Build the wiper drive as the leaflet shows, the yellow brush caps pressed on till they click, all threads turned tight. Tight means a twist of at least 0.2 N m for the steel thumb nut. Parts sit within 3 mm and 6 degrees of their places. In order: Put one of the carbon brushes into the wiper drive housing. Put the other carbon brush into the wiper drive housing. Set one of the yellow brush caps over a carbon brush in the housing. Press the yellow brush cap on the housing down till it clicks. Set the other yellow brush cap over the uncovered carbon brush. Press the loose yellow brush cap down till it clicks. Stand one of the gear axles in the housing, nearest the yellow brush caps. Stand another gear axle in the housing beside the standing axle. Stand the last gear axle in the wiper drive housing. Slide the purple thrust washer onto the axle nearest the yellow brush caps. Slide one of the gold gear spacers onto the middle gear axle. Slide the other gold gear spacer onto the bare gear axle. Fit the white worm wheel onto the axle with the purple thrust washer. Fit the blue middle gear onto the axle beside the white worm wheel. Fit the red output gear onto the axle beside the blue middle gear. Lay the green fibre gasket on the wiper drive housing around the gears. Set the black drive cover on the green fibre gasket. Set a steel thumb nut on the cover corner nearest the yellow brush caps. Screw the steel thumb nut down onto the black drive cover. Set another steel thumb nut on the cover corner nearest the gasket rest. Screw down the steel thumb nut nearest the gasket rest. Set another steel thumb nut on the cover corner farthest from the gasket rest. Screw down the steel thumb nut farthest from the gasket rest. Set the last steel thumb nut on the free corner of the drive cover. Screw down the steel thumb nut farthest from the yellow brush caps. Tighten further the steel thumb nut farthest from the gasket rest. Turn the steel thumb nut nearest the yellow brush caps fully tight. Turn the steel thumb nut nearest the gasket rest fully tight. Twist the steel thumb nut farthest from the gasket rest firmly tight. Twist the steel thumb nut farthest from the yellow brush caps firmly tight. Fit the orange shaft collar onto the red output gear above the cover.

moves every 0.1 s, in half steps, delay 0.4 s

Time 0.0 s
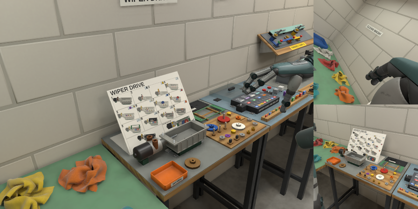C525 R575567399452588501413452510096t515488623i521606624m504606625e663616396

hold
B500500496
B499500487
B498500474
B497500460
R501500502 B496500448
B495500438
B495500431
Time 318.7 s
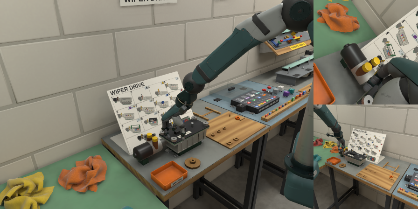C525 R515623444517598488420521556034t515513624i515580626m506544574e588510398

R515504514500504500500
R523500515500504500500
R529500513500506500500
R537500518500506500500
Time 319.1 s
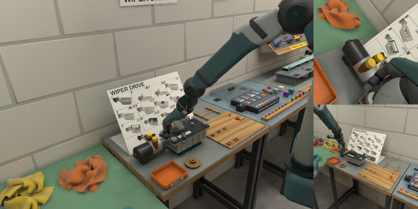C525 R516628445517598488421521557034t515513624i515580626m506544574e587512399

R544502523500508500500i498496499
R539502524i495492499
R532504524i492487499
Ri491481500
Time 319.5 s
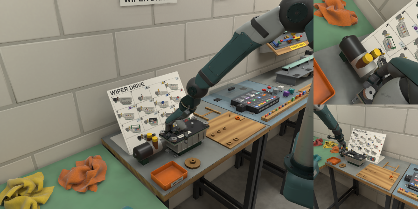C525 R519628446516598488422520559036t515513624i519585626m506544574e588511400

Ri492475500
R522502504i496471500
R516500488i500473499
R510498473499498498500
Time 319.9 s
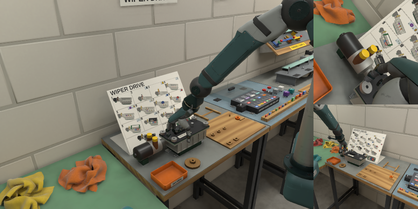C525 R521628448515598488422519560042t515513624i522597624m506544574e590510400

R508500477i500504501
R509500491500500500500i500511501
R506500505i500511501
R507500513500502500500
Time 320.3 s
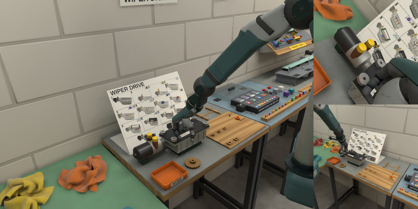C525 R525628448516598487424520562029t515513624i515569624m506543574e591510401

R505500514500504500500
R504498512
R501498512
R498500514500502500500
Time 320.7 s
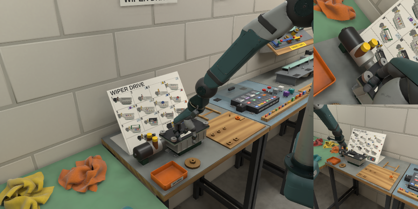C525 R527628446516598487423521561033t515513624i515579625m506543574e591508400

R484498526
R467494543500502500500
R466494542
R481496521
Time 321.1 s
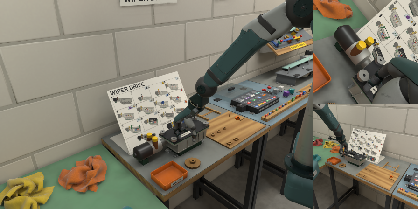C525 R527628449516598487425520562034t515513624i515580625m506544574e592509401

hold
R502498499
hold
R500486500
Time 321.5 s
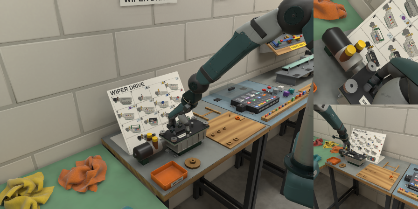C525 R521628456516598486425521563034t515513624i515580625m506544574e589513404

R499462496
R492460479500496500500
R479482454500490500500
R471504442500488500500
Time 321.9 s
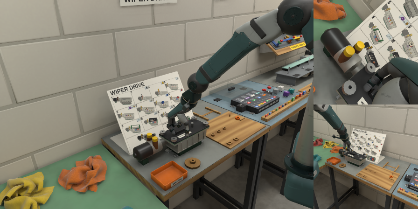C525 R521627456516598486425521563034t515513624i515580625m506544574e589513404

R473514448500488500500
R484512464
R493506483
hold
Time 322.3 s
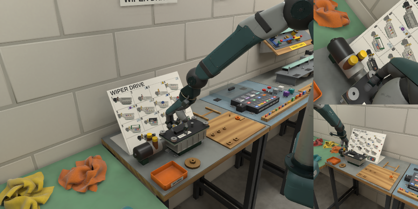C525 R519622450516598487423520560034t515513624i515580625m506544574e590510401

hold
hold
R502510499
R503522500
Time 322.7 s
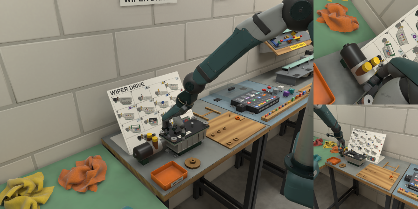C525 R516624444517598488420520557034t515513624i515580625m506544574e588510398

R504524502
R505518504
R510510507499502498500
R515504511
R520500515500504500500
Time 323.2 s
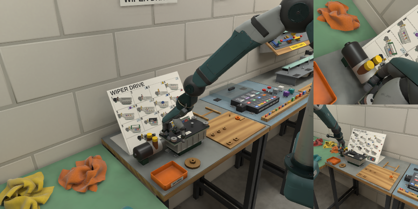C525 R516626444517598488420520557034t515513624i515580625m506544574e587511398

R529500516500506500500
R538500519500508500500
R544500523500508500500
R537502525
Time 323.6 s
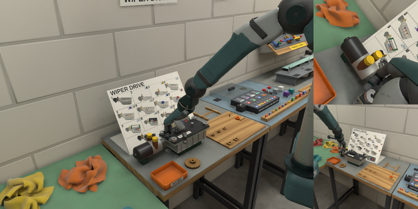C525 R518628446517598488421521558034t515513624i516580625m506544574e587512400

R530502525i491490499
R529504526i489487499
Ri489485499
Ri488483499
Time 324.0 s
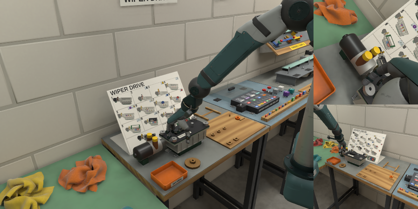C525 R521628446516598488422520559038t515513624i522588626m506544574e589510400

R533502536497510500500i488482498
R540502545497514500500i488480498
R539502551i488479498
R536502553i486478497
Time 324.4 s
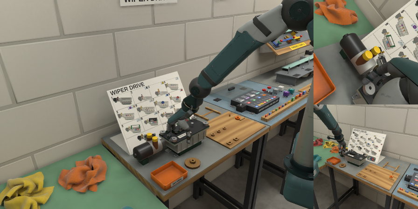C525 R521628446517598489422520559039t515513624i523589626m506544574e589510400

R530502555497512500500i484478497
R528502556i483478496
R528502553i482480496
Ri482481496
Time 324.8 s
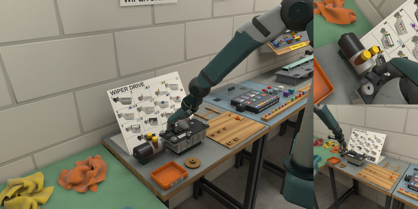C525 R521628447516598488422520560037t515513624i526585626m506544574e589510400

R537502542
Ri492478496
R510496507i497503500
R497498500i499513501
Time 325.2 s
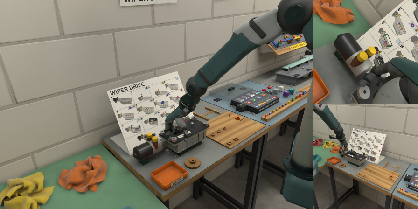C525 R519628450516598487423521561035t515513624i526582626m506544574e588512401

R498500501500500500500i500514501
R498494497500498500500t500495500i500514501
R486476480500494500500t500494500i501510501
R470466465502490499500
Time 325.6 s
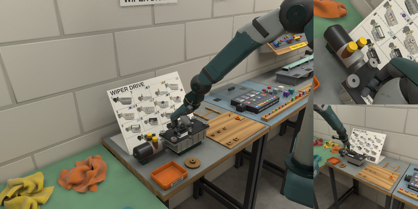C525 R524628454516598486426521564028t515513624i515568624m506543574e590512404

R461478452500486500500
R462492454500488500500
R476500470
R490500490500498500500
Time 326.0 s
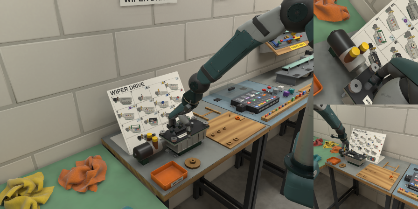C525 R521625452516598487424521561041t515509624i515585626m506544574e590511402

hold
Rt500506500i500497500
hold
Ri500497500
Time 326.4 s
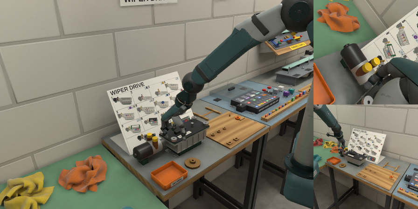C525 R515623445518598488420521556042t515508624i515586626m506544574e588511398

Rt500499500i500501500
Rt501506500i501494500m500500499
Rt500501500i500499500m500500501
Rt500508499i500492499m500500499
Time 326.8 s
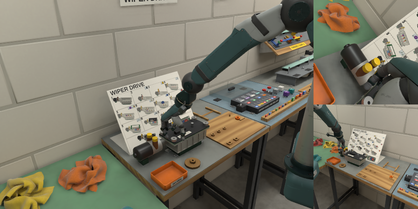C525 R515624445518598488420521556036t515513624i515583626m506544574e587511398

Rt500498500i499500500m500500501
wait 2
R500510503
R501522504501502502500
R502526506
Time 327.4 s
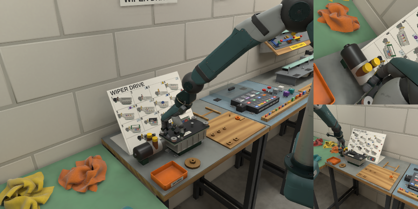C525 R515624445517598488420521556028t515517624i515578625m506544574e588511398

R506520505
R513510505500502500500
R520504508500504500500
R527500510500506500500
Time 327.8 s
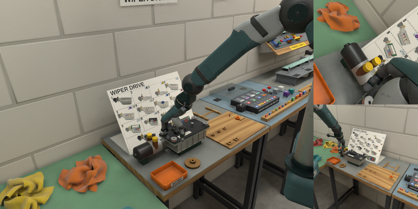C525 R515626445517598488420521556033t515514624i515580626m506543575e587512399

R533500511500506500500
R540500515500506500500
R544502520500506500500i498494499
R540502521499506498500i496489499
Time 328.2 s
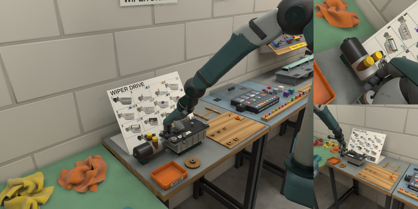C525 R517629446517598488421521558034t515514624i515580626m506543575e587512400

Ri493484499
R527504520i490481499
Ri490478499
Ri489476498
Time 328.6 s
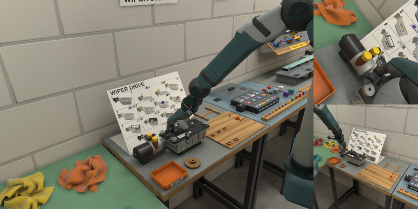C525 R521628446516598489422519559039t515514624i523592626m506543575e589510400

R536504526497510500500i489474498
R545504532497512500500i490471497
R548502537i490469497
R548502539i490467496
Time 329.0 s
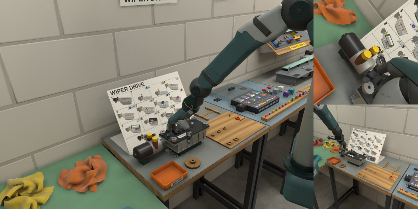C525 R521628446516598489422520559040t515513624i524593625m506543575e589510400

R543504543497512500500i489465496
R538504546i488463495
Ri487462494
R542502541i487463493
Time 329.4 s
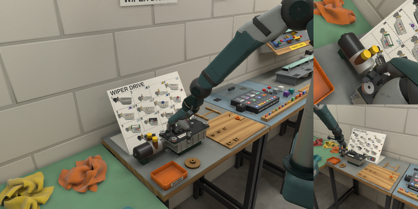C525 R521628447515598489422519560040t515513624i525592625m506543575e590510400

R545502539i487464492
Ri488464492
Ri488464491
R545502539i488463491
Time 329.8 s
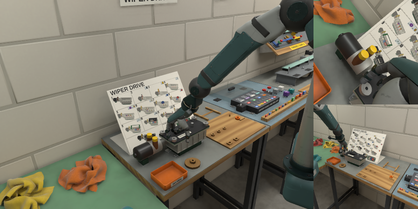C525 R521628448515598488423519561037t515513624i528586626m506543575e589511401

R541502544
R536502550i489463490
R530502552
R526498553
R527492552
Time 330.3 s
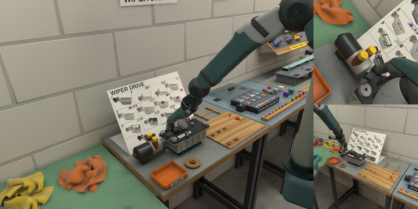C525 R520628448515598488423519561035t515513624i528584626m506543575e589511401

R530490545i490473491
Ri497497499
R498498501i495523507
R496500498499500498500i496528507
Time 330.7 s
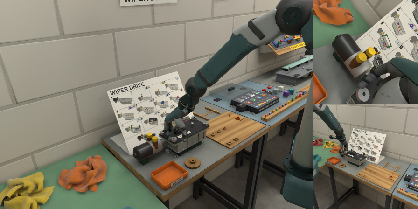C525 R518629450515598488423520561031t515513624i527575626m506543575e588513402

Ri499521504
hold
R501500502
hold
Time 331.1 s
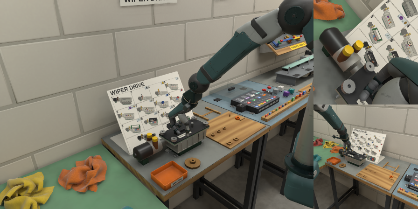C525 R521627456515598487426520564023t515513624i516559622m506544575e589513404

R501498502t500495500i500506500
R497484502t500494500i500507500
R489470505500498500500
R486462505
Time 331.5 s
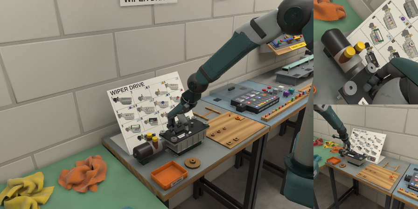C525 R521627456516598486426521564034t515513624i515580626m506544575e589513404

R477466506501498502500t500505500i500497500
R446482517500496500500i500497500
R418504527500494500500
R424528525500494500500i500497500
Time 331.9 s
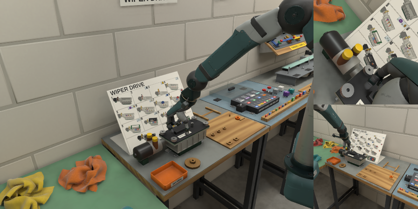C525 R520624457516598486425521563042t515508624i515586626m506544575e589513404

R451540518t500503500i500496500m500500499
R483536507t501516498i501484498m500500497
R506526498t501506499i501493499m500500499
R527516493501502502500t500496500i500503500m500500501
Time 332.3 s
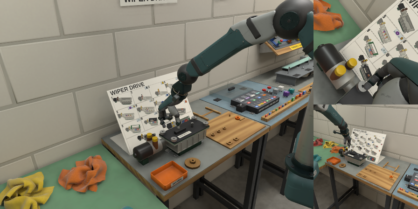C525 R510620460516598487424521561036t515512624i515584626m506544575e585518405

R542504490
R547502491500504500500i498506501
R545506497i498499500
R539510506498504497500i498492500
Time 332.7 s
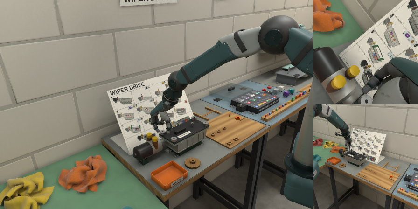C525 R504628462516598487423521560021t516523624i516572625m506544573e581526407

R536512516497506495500i497486500
R534512523495508496500i495481500
R534512527i493478500
R534512534497508495500i492475499
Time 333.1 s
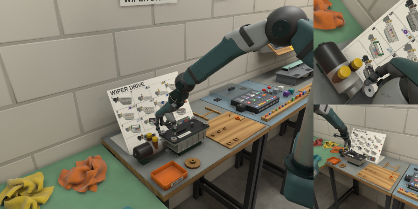C525 R509627459514598489423518561040t515514624i519592625m506544574e584520406

R529510533i495472499
R519502526495506493500i497471498
R497480517i500496500
R477474492499496498500i500508501
